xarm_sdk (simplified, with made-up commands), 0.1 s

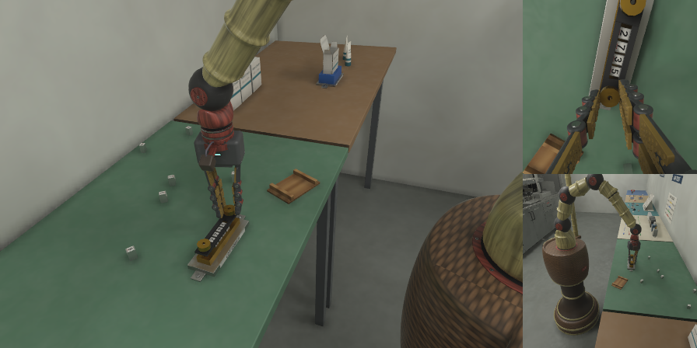R 571 181 70, -1 0 -100, 79 61 -1, 25. Base. Camera 5 574 618, 62 -54 -57, -69 -72 -7
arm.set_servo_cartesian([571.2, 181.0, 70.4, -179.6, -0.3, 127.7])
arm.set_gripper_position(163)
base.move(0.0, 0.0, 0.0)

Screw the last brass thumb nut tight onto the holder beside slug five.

arm.set_servo_cartesian([571.5, 181.7, 68.3, -179.8, -0.5, 97.9])
arm.set_gripper_position(129)
base.move(0.0, -0.1, 0.0)
